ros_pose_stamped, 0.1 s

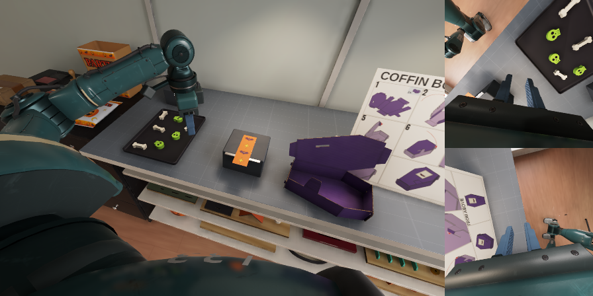R 507 -326 1013, -3 -19 -98, -97 -22 7, 24. L 423 349 961, 1 0 -100, 68 73 1, 29. Base. Head 31 45. Camera 99 42 1305, 61 37 -70, 52 -85 0
right_pose: {position: {x: 0.5067, y: -0.3257, z: 1.0133}, orientation: {x: 0.781, y: -0.617, z: 0.049, w: 0.085}}
right_gripper: {position: 0.0239}
left_pose: {position: {x: 0.4235, y: 0.3489, z: 0.9610}, orientation: {x: 0.366, y: 0.931, z: 0.000, w: 0.007}}
left_gripper: {position: 0.0293}
base: {forward: 0.0000, left: 0.0000, turn_left: 0.000}
head: {pan: 0.547, tilt: 0.778}

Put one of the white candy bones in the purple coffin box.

right_pose: {position: {x: 0.5066, y: -0.3255, z: 1.0132}, orientation: {x: 0.781, y: -0.617, z: 0.049, w: 0.086}}
left_pose: {position: {x: 0.4487, y: 0.3748, z: 0.9520}, orientation: {x: 0.229, y: 0.973, z: 0.001, w: 0.007}}
left_gripper: {position: 0.0250}
base: {forward: -0.0001, left: 0.0001, turn_left: 0.000}
